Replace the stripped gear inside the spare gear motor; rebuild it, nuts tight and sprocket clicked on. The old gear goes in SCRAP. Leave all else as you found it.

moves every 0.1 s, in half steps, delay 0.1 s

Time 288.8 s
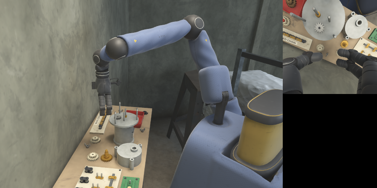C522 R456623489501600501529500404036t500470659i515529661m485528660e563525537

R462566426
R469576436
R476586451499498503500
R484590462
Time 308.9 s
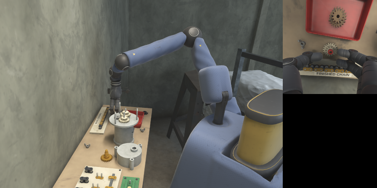C522 R464660566500600500495500400036t500470659i515529660m485528660e573542579

R499534498
R499528496
R501520497
R501512497
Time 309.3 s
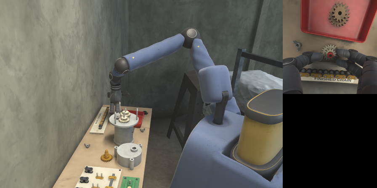C522 R464667565500600499496499400036t500470659i515529660m485528660e571544581

R501506497
hold
hold
Rt500507500i500495500m500495500
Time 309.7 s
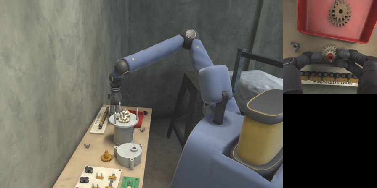C522 R464669565500600499496499400036t500470659i515529660m485528660e570545582

hold
Rt500506500i500495500m500495500
Ri500495500m500495500
Rt500498500i500495500m500495500
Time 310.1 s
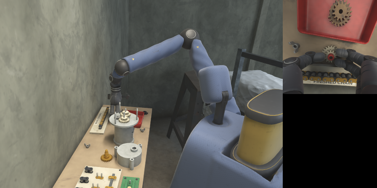C522 R464669565500600499496499400025t500476659i515524660m485524660e570545582

Rt500498499i500499499m500499499
Rt500501498i500499499m500499499
Rt500504497i500498498m500499498
Rt500504498m500497498
